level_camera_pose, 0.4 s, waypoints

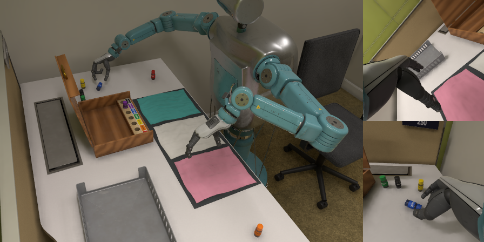R -378 910 1384, -2 82 -57, -100 0 3, 23, tips 15 20 125, 15 73 125, 6 44 74. L 116 754 745, 0 100 0, 91 0 42, 96, tips 15 12 123, 21 -106 124, 4 -106 125. Base. Camera 955, 3 65 76, 100 -5 0
R405727596498582443400500503023t500500500i500500500m500500500 L529689436500600500591500542096t500500500i500500500m500500500 B500500500

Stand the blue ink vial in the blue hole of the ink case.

R406729596498582443400500503018t500503500i500497500
